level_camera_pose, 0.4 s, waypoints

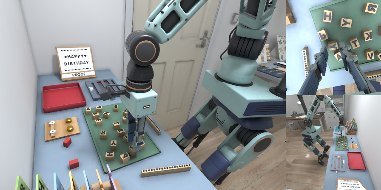R 7 364 367, 0 100 0, -48 0 88, 30. Base. Camera 427, 4 48 87, 100 -9 0
R502591342500600500452500588030 B500500500

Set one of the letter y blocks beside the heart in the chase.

R501594342 B500499500
